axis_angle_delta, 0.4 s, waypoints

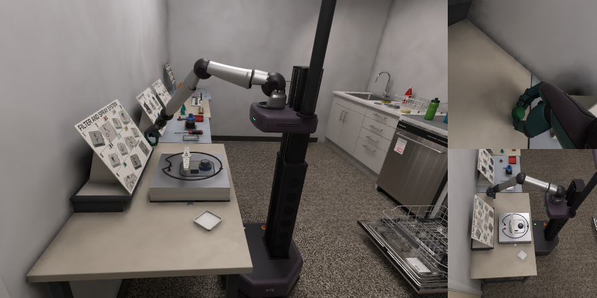R 699 -270 18, -5 -21 -98, 97 -26 1, 24, tips 15 24 124, 24 64 126, 7 64 126, -10 40 66, -22 39 59. Base. Camera 415 1124 589, -11 -91 -40, -99 9 6

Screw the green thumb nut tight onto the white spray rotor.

position: 0.0 0.0 0.7; gripper: 0.6; thumb: 0.1 1.5 -0.3; index: -0.1 -0.9 -0.2; middle: -0.1 -0.4 -0.2; ring: 0.0 0.0 -0.5; little: 0.1 0.1 -0.3
base: 0.0 0.0 0.0
